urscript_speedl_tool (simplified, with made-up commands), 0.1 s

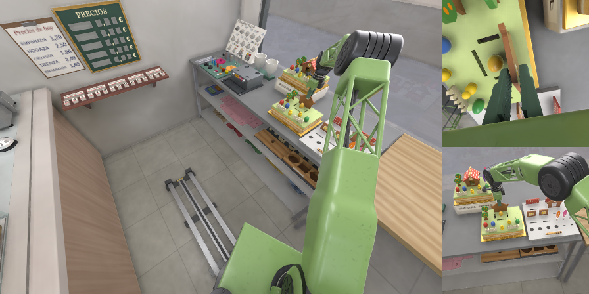R 576 650 919, 0 100 0, 82 0 58, 14. Camera 760, 0 79 62, 100 0 0

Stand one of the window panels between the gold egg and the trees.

speedl(in_tool([0.003, 0.001, -0.033, 0.00, 0.00, 0.00]), a=5)
rq_move(221)
